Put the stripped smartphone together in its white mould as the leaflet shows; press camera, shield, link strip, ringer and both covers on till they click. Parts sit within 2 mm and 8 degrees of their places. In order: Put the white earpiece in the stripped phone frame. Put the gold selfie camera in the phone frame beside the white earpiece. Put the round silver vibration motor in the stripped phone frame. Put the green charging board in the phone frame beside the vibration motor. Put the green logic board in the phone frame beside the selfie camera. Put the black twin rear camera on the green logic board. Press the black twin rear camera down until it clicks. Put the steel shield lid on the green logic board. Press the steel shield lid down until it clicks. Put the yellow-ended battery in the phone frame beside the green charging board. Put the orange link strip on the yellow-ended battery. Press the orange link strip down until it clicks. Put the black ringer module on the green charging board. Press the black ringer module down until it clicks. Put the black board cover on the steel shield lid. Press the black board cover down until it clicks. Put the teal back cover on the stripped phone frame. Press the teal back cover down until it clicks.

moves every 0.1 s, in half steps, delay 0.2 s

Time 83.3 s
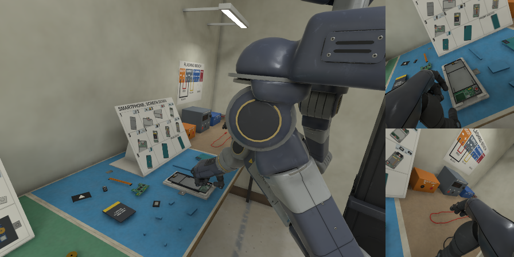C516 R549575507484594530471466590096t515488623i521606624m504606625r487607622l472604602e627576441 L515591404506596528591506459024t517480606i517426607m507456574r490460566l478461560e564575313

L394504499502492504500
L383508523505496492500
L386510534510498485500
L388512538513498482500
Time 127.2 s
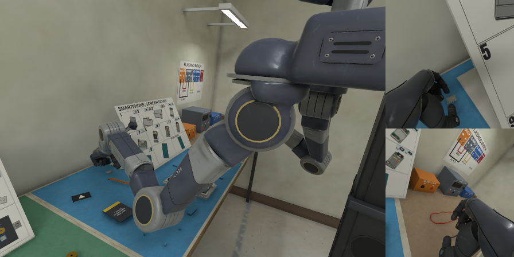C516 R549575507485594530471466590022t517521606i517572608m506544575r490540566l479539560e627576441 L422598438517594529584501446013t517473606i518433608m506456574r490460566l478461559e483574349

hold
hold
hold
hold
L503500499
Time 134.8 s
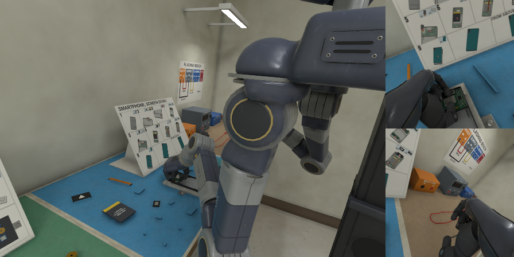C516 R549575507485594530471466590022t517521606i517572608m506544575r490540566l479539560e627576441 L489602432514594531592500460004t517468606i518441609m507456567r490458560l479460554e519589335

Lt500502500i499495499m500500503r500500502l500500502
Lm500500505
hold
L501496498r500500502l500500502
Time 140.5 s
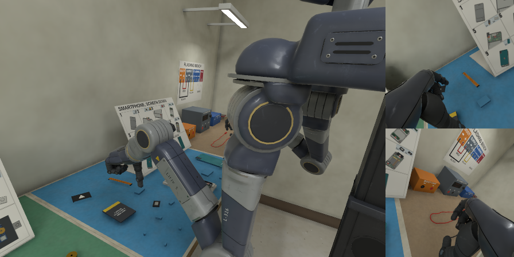C516 R549575507485594530471466590022t517521606i517572608m506544575r490540566l479539560e627576441 L452581391498597526586515452063t515506624i515400625m506456574r490460566l479461560e521589332

L499540452505504482500
L494542465502502485500
L491536477502502489500
L490526489
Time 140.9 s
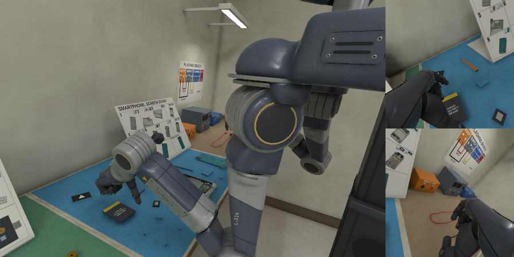C516 R549575507485594530471466590022t517521606i517572608m506544575r490540566l479539560e627576441 L452589380514595529586503449063t515506624i515400625m506456574r490460566l479461560e525589333

L493516496
hold
L501500498
hold
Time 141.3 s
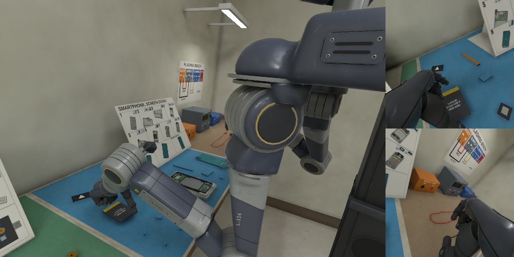C516 R549575507485594530471466590022t517521606i517572608m506544575r490540566l479539560e627576441 L451594378517594529586500449063t515506624i515400625m506456574r490460566l479461560e526589333

hold
L493518500501498498500
L488534504
L492532502
L497524501
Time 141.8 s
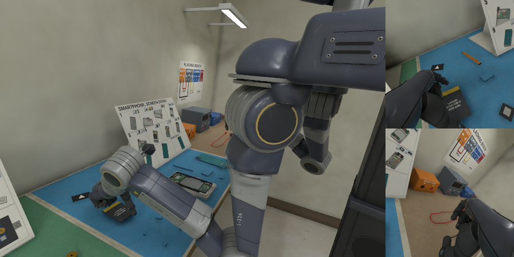C516 R549575507485594530471466590022t517521606i517572608m506544575r490540566l479539560e627576441 L450597378518594530586500449063t515506624i515400625m506456574r490460566l479461560e526589333

L501512498
hold
hold
hold
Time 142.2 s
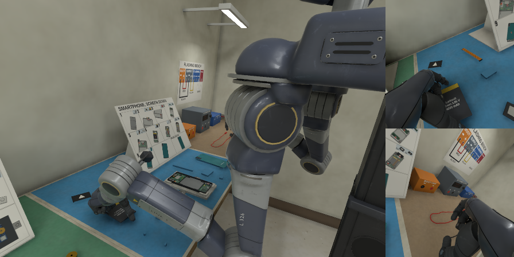C516 R549575507485594530471466590022t517521606i517572608m506544575r490540566l479539560e627576441 L449601379518594530586500449063t515506624i515400625m506456574r490460566l479461560e528589333

Lt500496500i500505500
L501500498t500495500i500506500
Li500505500
Lt500496500i500505500
Lt500496500i500506498
Lt500496500i500506496
Lt500499500i500502500
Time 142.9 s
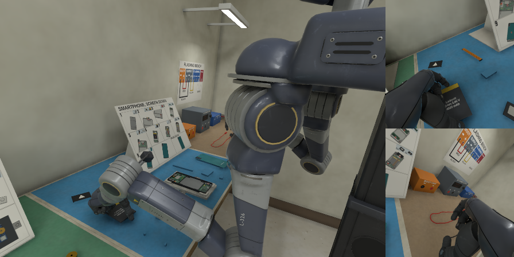C516 R549575507485594530471466590022t517521606i517572608m506544575r490540566l479539560e627576441 L449601379518594530586500449054t515501625i515407625m506456574r490460566l479461560e528589333

Lt500493501i500505503m500500499r500500499l500500499
Lt501489501i501510503m500500497r500500497l500500497
Li501511502l501500497
Li500512500m500500497r500500497
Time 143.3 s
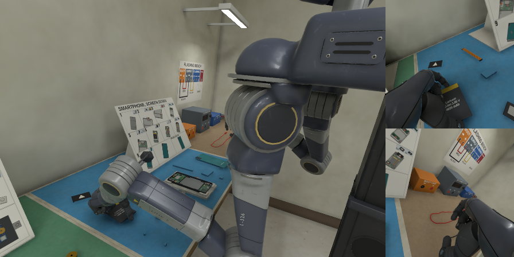C516 R549575507485594530471466590022t517521606i517572608m506544575r490540566l479539560e627576441 L449601379518594530586500449052t515500624i515409624m506456574r490460566l479461559e528589333

L500496500t500490500i500511500m500500497r500500497l501499498
L500492500m500500497l500500498
L501484498m500500497r500500497l500500498
L502480497t500489501m500500497r500500497l500500498
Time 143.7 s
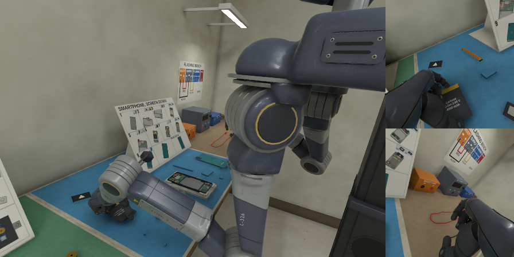C516 R549575507485594530471466590022t517521606i517572608m506544575r490540566l479539560e627576441 L449601379518594530586500449051t515500625i515411625m506456570r490460562l479460556e528589333

L501486498
Lm500500497r500499497l500499498
hold
L501498498m501500497l500499498
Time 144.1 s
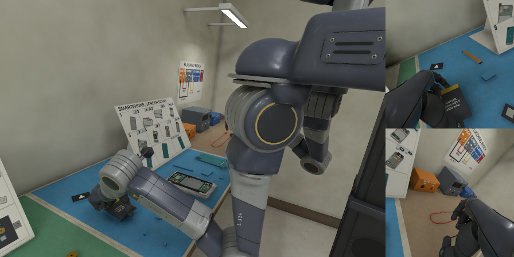C516 R549575507485594530471466590022t517521606i517572608m506544575r490540566l479539560e627576441 L449598379518594530586500449051t515500624i515411625m506456567r491460559l479460554e526589333

L501496498m500499498r499499499
L508488505500500504500
L517482518496498510500
L529478537493496519500r500498499
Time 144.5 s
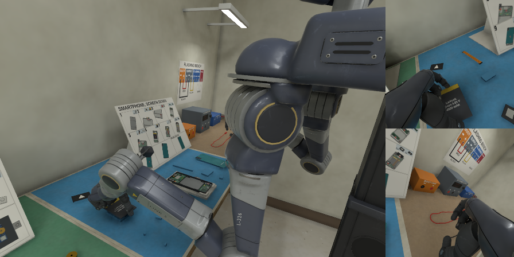C516 R549575507485594530471466590022t517521606i517572608m506544575r490540566l479539560e627576441 L449598379518594530586500449051t515500624i515411625m507456563r490459557l478459551e526589333

L539476553493494529500
L553478569494494536500
L566482580495492537500e577484483
L575486583499494528500e558484480
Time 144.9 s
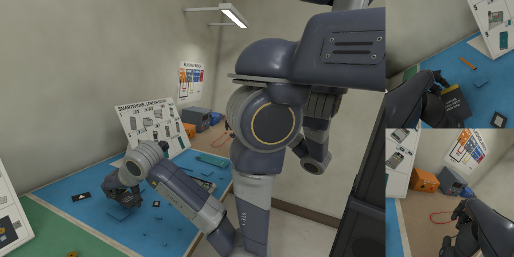C516 R549575507485594530471466590022t517521606i517572608m506544575r490540566l479539560e627576441 L454594387503596526587510452052t515500624i515411625m506455563r490457556l478459551e534589333

L579490581505496515500e526490481
L583496574507498497500e494500487
L585502564506498483500e467508496
L588508551507500471500e452512501
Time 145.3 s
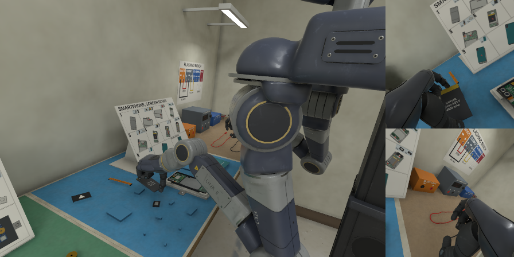C516 R549575507485594530471466590022t517521606i517572608m506544575r490540566l479539560e627576441 L469590405483595525585527455052t515500624i515411625m506455563r490457556l478459551e546586328

L591514543507502467500
L583518536504502467500
L570522528502502471500
L549522519502502482500
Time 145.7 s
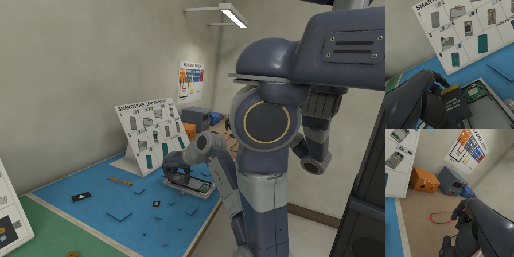C516 R549576507485594530471467590022t517521606i517572608m506544575r490540566l479539560e627576441 L490592418500596530589513457052t515500624i515411625m506455563r490457556l478459551e537588328

L530518512501502491500
L514512504
L503502499501500498500
L499498497501500498500
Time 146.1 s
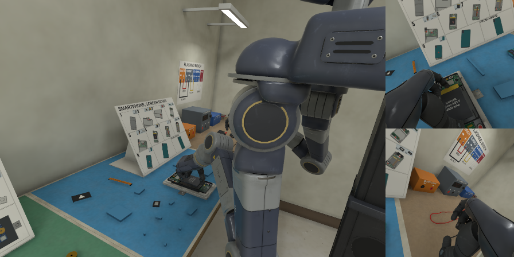C516 R549575507485594530471466590022t517521606i517572608m506544575r490540566l479539560e627576441 L502597423514594530590501456052t515500624i515411625m506455563r490457556l478459551e532588328

hold
hold
L499502497
hold
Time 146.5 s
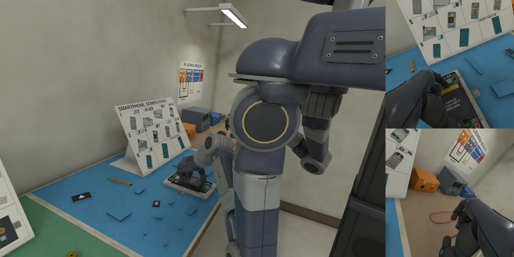C516 R549575507485594530471466590022t517521606i517572608m506544575r490540566l479539560e627576441 L502597423516594531590500456052t515500624i515411625m506455563r490457556l478459551e532588328

L501502498
L501502498
L501502498
L499502497
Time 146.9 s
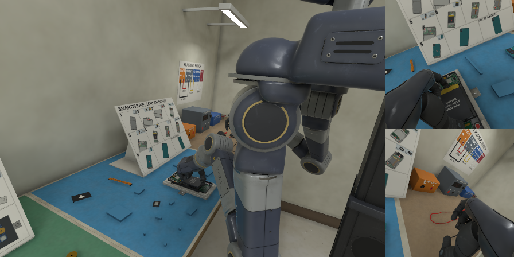C516 R549575507485594530471466590022t517521606i517572608m506544575r490540566l479539560e627576441 L502598423515594531590500456052t515500624i515411625m506455563r490457556l478459551e533588328

hold
hold
hold
Lt500494500i500505500
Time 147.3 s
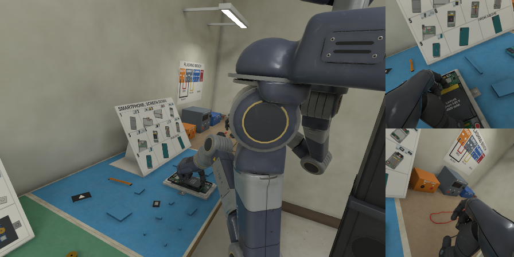C516 R549575507485594530471466590022t517521606i517572608m506544575r490540566l479539560e627576441 L502598424515594531590500456052t515500624i515411625m506455563r490457556l478459551e534588328

Lt501500500i500501500
Lt500502500i500499500
Lt500503500i500497500
Lt500502500
Lt500501500i500496500m500500502r500501501l500501501
Li500497500m500501505r500501502l501502503
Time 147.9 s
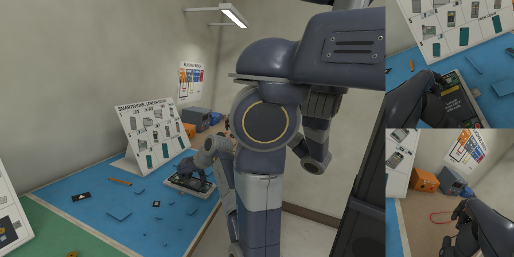C516 R549575507485594530471466590022t517521606i517572608m506544575r490540566l479539560e627576441 L502598424515594531590500456056t515502624i515408625m506455563r490457556l478459551e534588328

Lt500499500i500497500m500502507r500502506l500502505
L501496498m500501507r500501504
L502492497m500500506r500501507
L505482496r500501505l501500502
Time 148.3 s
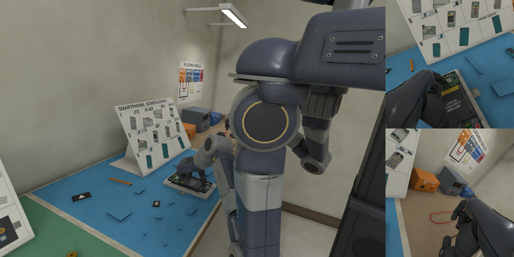C516 R549575507485594530471466590022t517521606i517572608m506544575r490540566l479539560e627576441 L502598424515594531590500456057t515503624i515404625m506457569r490459560l478461555e534588328

L511468493r500501503
L511468490m500500501r500500502l501500502
Ll500500502
L502496497
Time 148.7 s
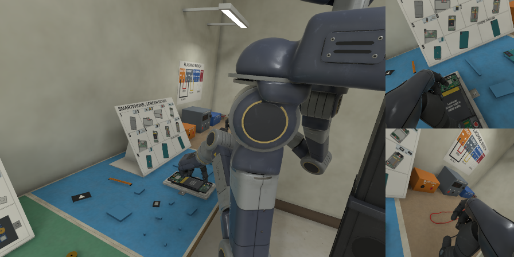C516 R549575507485594530471466590022t517521606i517572608m506544575r490540566l479539560e627576441 L504593423515594531590500456057t515502624i515404625m506456574r490460565l479461557e528589329

hold
Ll500500501
L495494497499500502500t500494499i500508497
L484486495500502504500t501489494i501513490
L466478490501508510500t501487487i501514485
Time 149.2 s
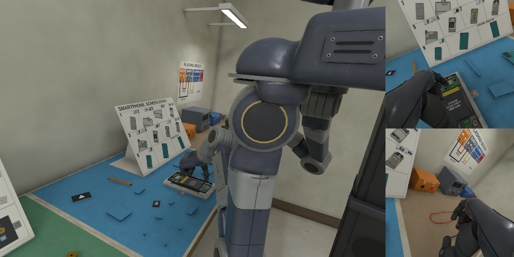C516 R549575507485594530471466590022t517521606i517572608m506544575r490540566l479539560e627576441 L504592422515594531590500456057t515502624i515404625m506456574r490460566l479461559e526589330

L450474482500514519500t501488484i501511486
L438476478497522527500t501490488i501510492
L429480474497530534500t501488494i501510497
L424484473496536536500i502510499
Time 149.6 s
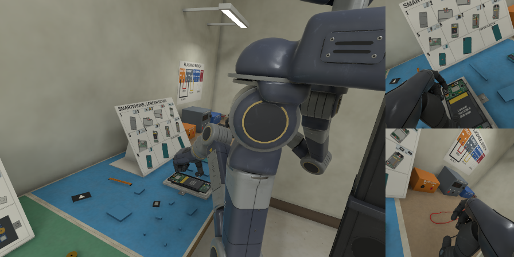C516 R549575507485594530471466590022t517521606i517572608m506544575r490540566l479539560e627576441 L497588421509595530586507450034t516487613i516421611m506456574r490460566l478461560e525589330

L423488475495538537500t501490499i501505500
L421492478494540536500i501505500
L419496482493542533500t499500499i500505498m500500499r500500499l500500499
L419498486492544528500t500503500i500502500m500500501l501500500
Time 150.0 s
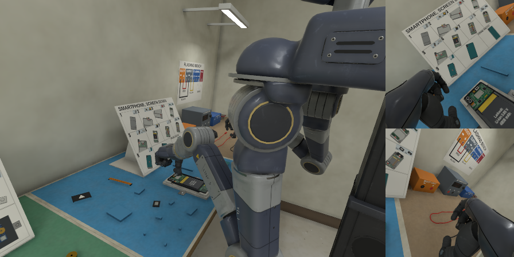C516 R549575507484594530471466590022t517521606i517572608m506544575r490540566l479539560e627576441 L480585416492596526566525430016t517475607i518432608m506456574r490460566l478461560e534588330

L417500490491544522500t500499500m500500501
L415504496488546516500m500500501e376488486
L415508503484548511500t500495498i501506498m500500499l500500499
L415512510482548505500t501489495i502513494m500500497r500500497l500500498
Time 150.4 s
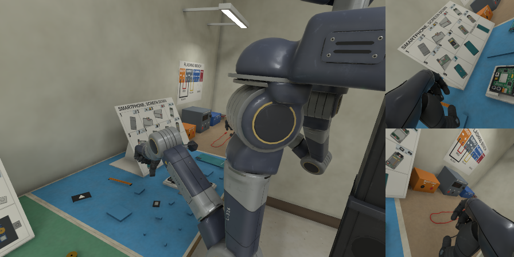C516 R549575507485594530471466590022t517521606i517572608m506544575r490540566l479539560e627576441 L461584413480595525534530411013t517474606i518435608m506457574r490460566l479461559e521589331

L417514516481546497500t500499500i499499500m500499500r500500501l500500501
L420518522478544493500t500502502i499495502m500500501r500500501l500500501
L423522527478540491500
L430528529480534487500t500503501
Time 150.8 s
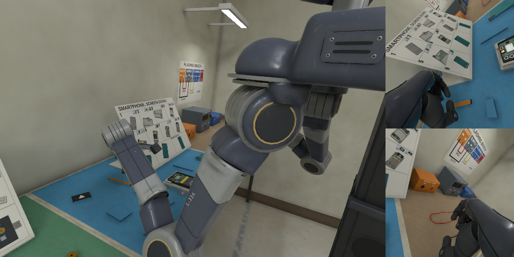C516 R549575507485594530471466590022t517521606i517572608m506544575r490540566l479539560e627576441 L442587415484597518498518402000t518465604i519443605m506457572r490460564l479461558e489579329

L440536528482526487500
L452540527486518489500
L471536520490508494500
L485528512
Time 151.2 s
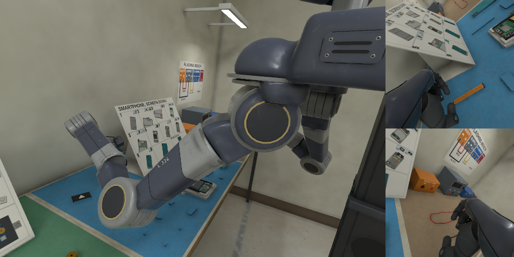C516 R549575507485594530471466590022t517521606i517572608m506544575r490540566l479539560e627576441 L427594421497600505473504404009t517470606i518436608m506457574r490460566l479461560e468562340

hold
L501504498500500500500
hold
hold
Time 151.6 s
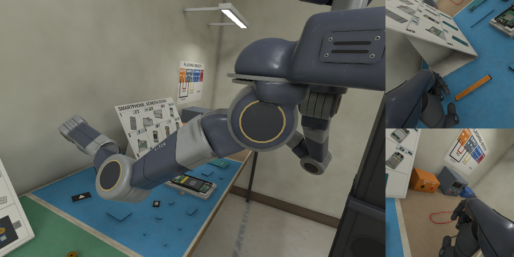C516 R549575507485594530471466590022t517521606i517572608m506544575r490540566l479539560e627576441 L423600424500600500469500405009t517471606i518436608m506457574r490460566l479461560e465557347

L504516505
L510532511
L510530506
L504518500
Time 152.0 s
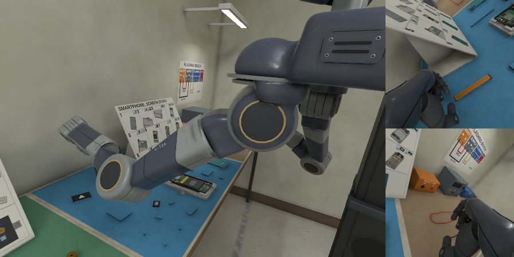C516 R549575507485594530471466590022t517521606i517572608m506544575r490540566l479539560e627576441 L423602425500600500469500405009t517471606i518436608m506457574r490460566l479461560e465557347

L501508498
L501502498
hold
hold
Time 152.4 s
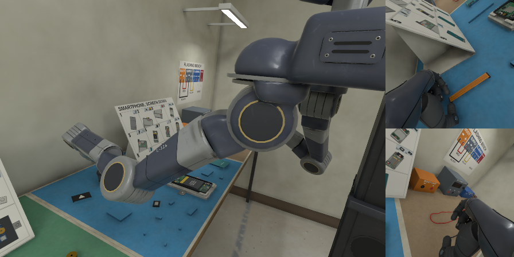C516 R549575507485594530471466590022t517521606i517572608m506544575r490540566l479539560e627576441 L424606426500600500469500405009t517471606i518436608m506457574r490460566l479461560e466558348

Lt500496500i500504500
Lt500495500i500505500
Li501505500
Li501505500
Lt500498500i501505500
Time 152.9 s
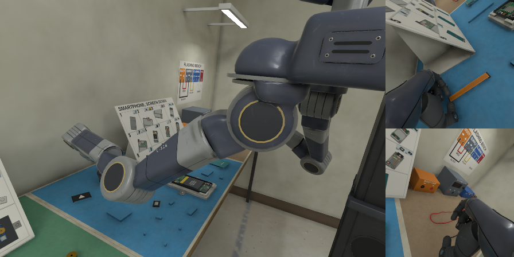C516 R549575507485594530471466590022t517521606i517572608m506544575r490540566l479539560e627576441 L424607426500600500469500405004t517467606i518439608m506457574r490460566l479461560e466558348

Li500505500
Lt500502500i500501500
Lt500499498i500502498m500500499r500500499l500500499
Lt501497498i501503498m500500497r500500497l501500497
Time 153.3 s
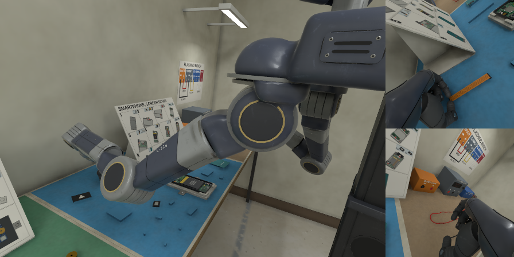C516 R549575507485594530471466590022t517521606i517572608m506544575r490540566l479539560e627576441 L424606426500600500469500405001t517466607i518443609m506457574r490460566l479461560e466558348

L501496498t501496498i501504498
L501492498m500500497r500500497l501500497
L501484498m500500497r500500497l500500497
L501478498m500500497
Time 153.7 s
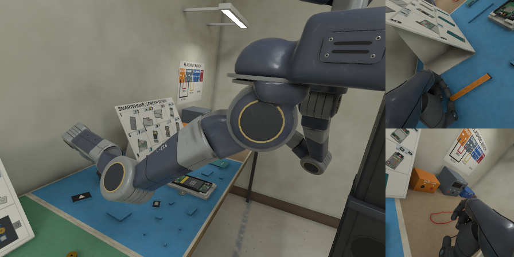C516 R549575507485594530471466590022t517521606i517572608m506544575r490540566l479539560e627576441 L424606426500600500469500405001t518466606i519443608m506457571r490460563l479461557e466558348

L501484498i500505498m500500497r500500497l500499498
hold
L503498499m500500497r500499498l500499499
hold
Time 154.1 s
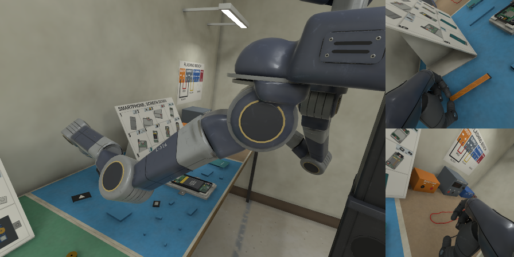C516 R549575507485594530471466590022t517521606i517572608m506544575r490540566l479539560e627576441 L424603426500600500469500405001t518466606i518443608m506457568r491460560l479460554e466557348

L504496498
L507486497502500501500m500499499r499499499l500499499
L515472495502500504500
L533454485506502509500e510522461
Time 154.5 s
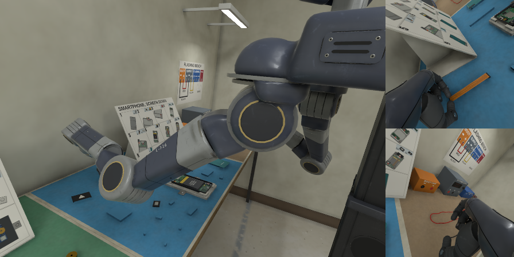C516 R549575507485594530471466590022t517521606i517572608m506544575r490540566l479539560e627576441 L424602426500600500469500405001t518466606i518444608m506457565r491459559l479460553e466558348

L550446473513502513500e523538441
L569448463517504518500
L582454457520506520500
L595464458522508518500
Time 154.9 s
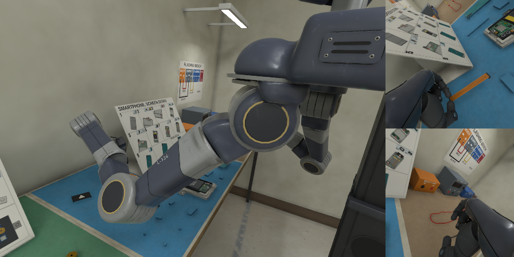C516 R549575507485594530471466590022t517521606i517572608m506544575r490540566l479539560e627576441 L432593422492599507468504405001t518466606i518444608m506456564r490458558l478459552e469563339

L606472463518508516500
L612482481512510507500
L613492498506512499500
L609504519496512491500
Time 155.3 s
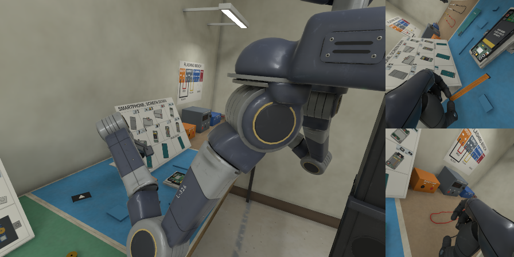C516 R549575507485594530471466590022t517521606i517572608m506544575r490540566l479539560e627576441 L453585415479595523462513409001t518466606i518444608m506456564r490458558l478459552e486577328

L603514539486510484500
L593524554478510482500e467486533
L585532561474508481500
L571542557475506484500
